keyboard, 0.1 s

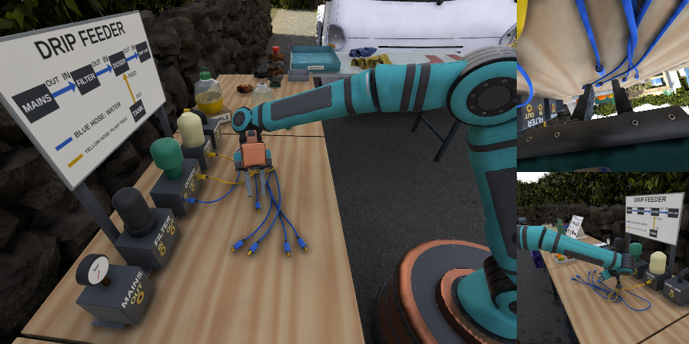R -23 481 487, 10 60 -79, 99 0 12, 30. Camera 1308, -2 64 77, 100 4 0

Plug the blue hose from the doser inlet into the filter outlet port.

> f7 s3
